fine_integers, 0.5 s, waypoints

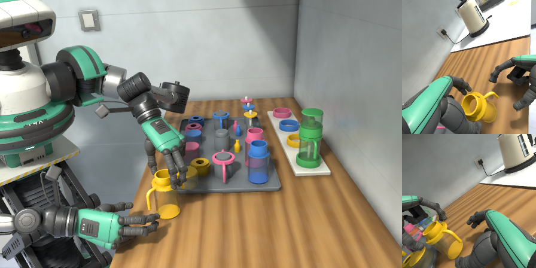R 546 29 52, -2 94 -34, 100 3 0, 74, tips 15 2 124, 24 91 125, 6 91 125, -10 40 66, -21 39 60. L 542 114 106, 0 -1 -100, -100 5 0, 68, tips 15 -5 124, 24 -89 125, 6 -88 125, -10 -39 63, -21 -39 56. Base. Camera 1083 -321 516, -63 66 -41, 74 67 -5
54650,2863,5154,-14368,-14767,-10124,7406,1496,210,12436,2362,9136,12533,606,9097,12537,-972,4020,6607,-2089,3930,5970,54208,11380,10552,21593,-22803,107,6840,1475,-495,12429,2376,-8856,12549,633,-8815,12534,-963,-3911,6257,-2126,-3916,5630,0,0,0

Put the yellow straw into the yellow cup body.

54633,2853,5177,-14366,-14768,-10126,7376,1513,217,12407,2367,9083,12524,605,9117,12538,-977,4021,6526,-2063,3933,5980,52826,19375,13860,20935,-23426,92,3366,1483,-2258,12436,2377,-6904,12554,632,-6859,12545,-969,-4041,6638,-2118,-3918,5982,2,-2,1
